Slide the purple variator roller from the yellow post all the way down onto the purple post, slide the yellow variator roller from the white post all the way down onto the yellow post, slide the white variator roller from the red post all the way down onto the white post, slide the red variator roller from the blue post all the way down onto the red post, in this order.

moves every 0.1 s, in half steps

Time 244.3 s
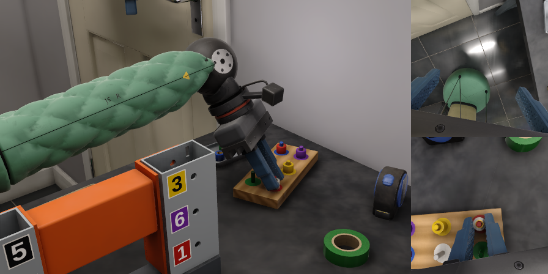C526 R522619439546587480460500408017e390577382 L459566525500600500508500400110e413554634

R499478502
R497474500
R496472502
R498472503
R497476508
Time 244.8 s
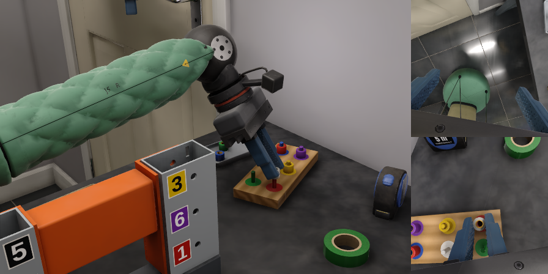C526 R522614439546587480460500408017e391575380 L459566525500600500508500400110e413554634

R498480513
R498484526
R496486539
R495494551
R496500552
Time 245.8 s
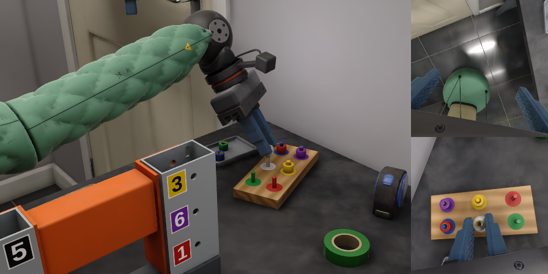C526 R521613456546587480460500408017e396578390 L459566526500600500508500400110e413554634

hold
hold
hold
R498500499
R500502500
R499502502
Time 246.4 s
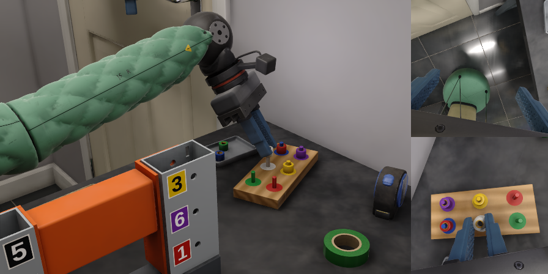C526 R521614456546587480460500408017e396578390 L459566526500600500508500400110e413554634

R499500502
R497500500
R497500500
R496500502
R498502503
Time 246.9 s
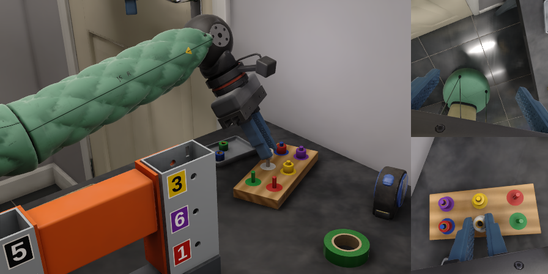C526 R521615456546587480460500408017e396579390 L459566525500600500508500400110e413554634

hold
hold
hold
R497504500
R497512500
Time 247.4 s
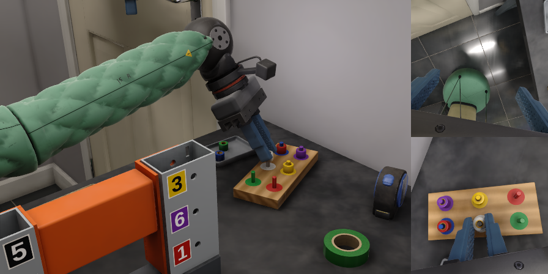C526 R521617456546587480460500408017e396579391 L459566526500600500508500400110e413554634

R499516502
R499512502
R499506502
R497502500500500500515
hold
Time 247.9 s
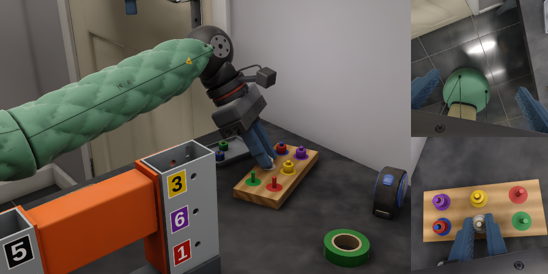C526 R521620456546587480460500408025e395580391 L459566526500600500508500400110e413554634

hold
R499496502
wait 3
R498488503
R498480503
R497472500
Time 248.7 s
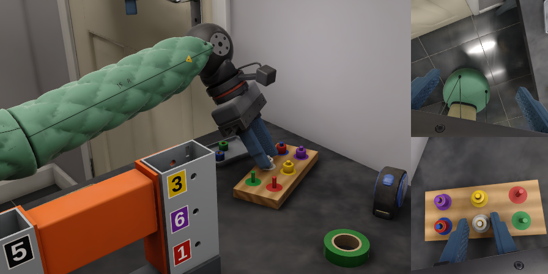C526 R521618457546587480460500408032e395580391 L459566526500600500508500400110e413554634

R497468500
R501466506
R504468511
R509478519
R514486528
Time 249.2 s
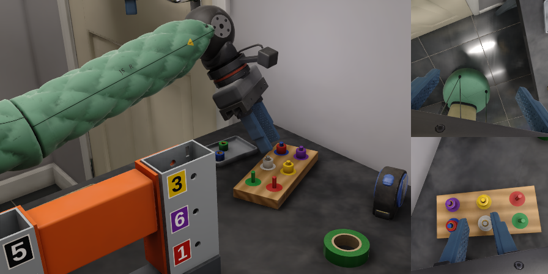C526 R522611458546587480460500408032e398578392 L459566526500600500508500400110e413554634

R518494536e533496537
R520500540
R518504536
R515506533
R511504523
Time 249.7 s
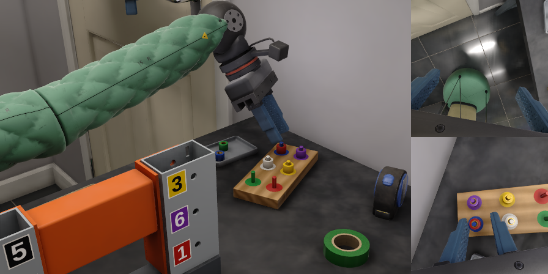C526 R528612467546587480460500408032e403578400 L459566526500600500508500400110e413554634

R507504515
hold
hold
hold
R497504500
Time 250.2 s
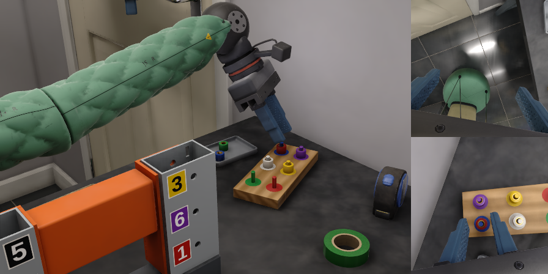C526 R529613469546587480460500408032e404579402 L459566526500600500508500400110e413554634

R497512500
R499518502
R499518502
R497516500
R497510500
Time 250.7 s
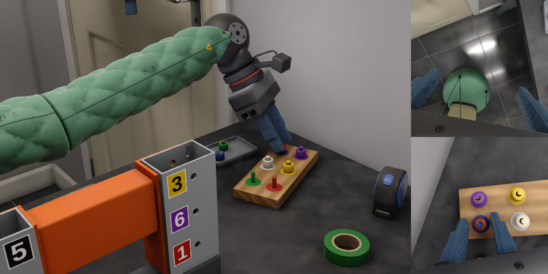C526 R529618469546587480460500408032e403580403 L459566526500600500508500400110e413554634

R499506502
R499502502
hold
hold
R497496500500500500468
hold
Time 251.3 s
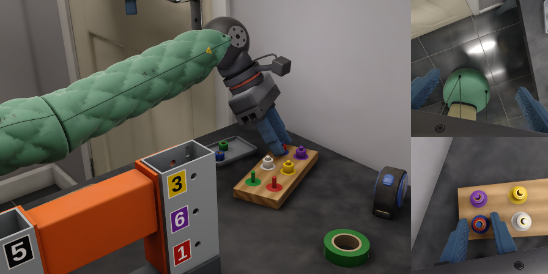C526 R529619469546587480460500408032e403580403 L459566526500600500508500400110e413554634

hold
hold
hold
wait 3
R499492502
R499486502
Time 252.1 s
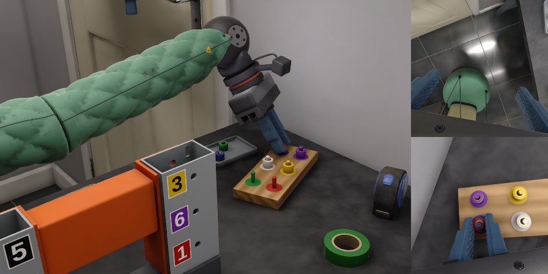C526 R529619469546587480460500408017e403580403 L459566526500600500508500400110e413554634

R499478502
R497474500
R497472500
R497474500
R496478495
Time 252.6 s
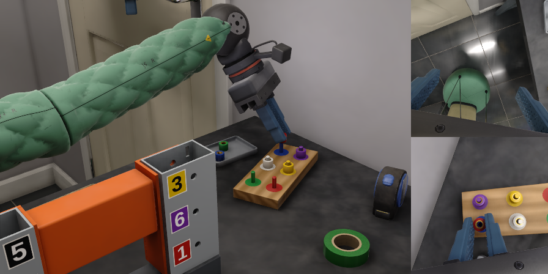C526 R529613468546587481460500408017e404579402 L459566526500600500508500400110e413554634

R494484488
R492486474e500490483
R488486459
R485490439
R481498431
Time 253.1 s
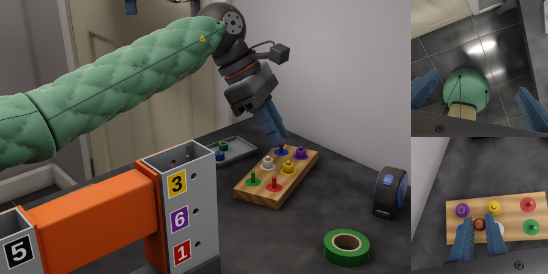C526 R526611458546587481460500408017e401577394 L459566526500600500508500400110e413554634

R481500424
R480504426
R483506435e478490462
R486504448e484490471
R491504466e492494484
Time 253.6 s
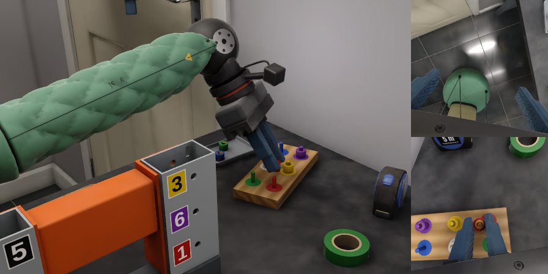C526 R523613441546587481460500408017e393575382 L459566525500600500508500400110e413554634

R494502481
hold
R497496498
R497496500
hold
hold
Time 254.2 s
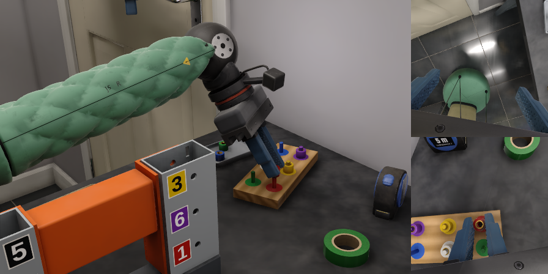C526 R522614439546587481460500408017e391574380 L459566525500600500508500400110e413554634

hold
hold
R498496503
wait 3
R499498502
R499500502
R497502500
R496502502
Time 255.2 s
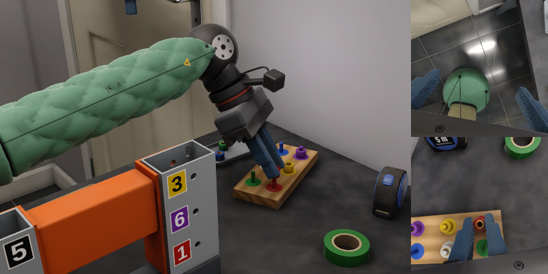C526 R522614439546587481460500408017e391575380 L459566526500600500508500400110e413554634

hold
R499500502
R499500502
R499502502
hold
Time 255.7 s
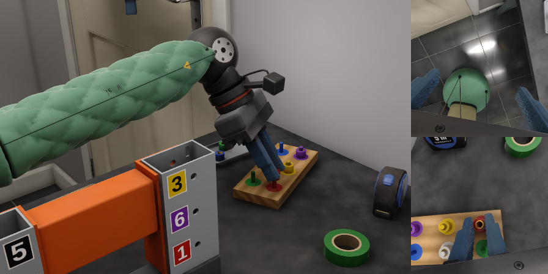C526 R522615439546587480460500408017e391575380 L459566526500600500508500400110e413554634

hold
hold
R496504502
R496512502
R498516503
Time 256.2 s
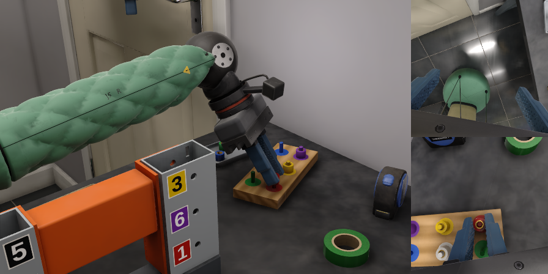C526 R522618439546587481460500408017e391576381 L459566526500600500508500400110e413554634

R499512502
R499506502
R497502500498500499515
hold
hold
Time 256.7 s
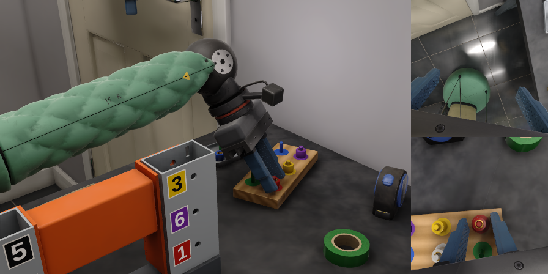C526 R522620439546586480460500408032e390576381 L459566526500600500508500400110e413554634

hold
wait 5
R498494499
hold
R499496502
hold
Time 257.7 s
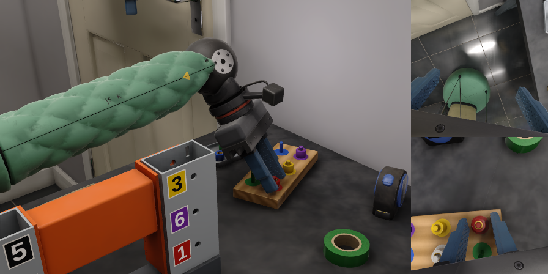C526 R522620439546586480460500408032e390576381 L459566525500600500508500400110e413554634

R498494503500500500508
R497486500
R497474500501500498527
R497450500
R498430503500500500529
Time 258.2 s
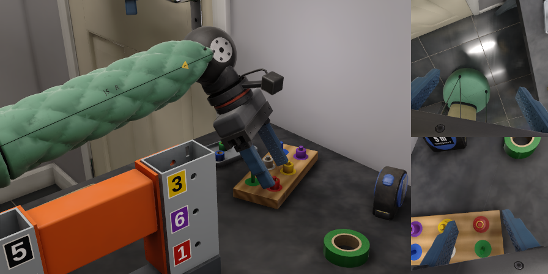C526 R522613439547586481460501408075e391575380 L459566525500600500508500400110e413554634

R499414502e527474497
R499412502e528472496
R497420500
R496436502
R499454502
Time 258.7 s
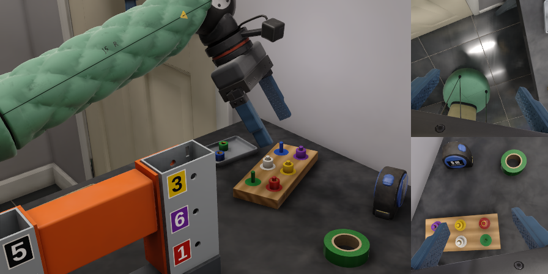C526 R522594439546586480460500408090e395569377 L459566526500600500508500400110e412554634

R499472502
R498486503
hold
hold
hold
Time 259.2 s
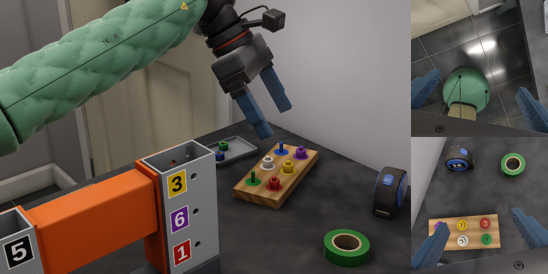C526 R522592439546586480460500408090e396569377 L459566525500600500508500400110e413554634

hold
hold
hold
hold
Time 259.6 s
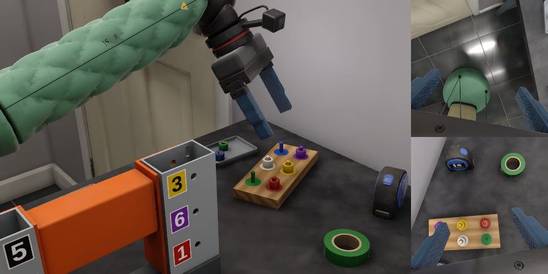C526 R522592439546586480460500408090e396569377 L459566526500600500508500400110e413554634

hold
hold
hold
hold
hold
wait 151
done
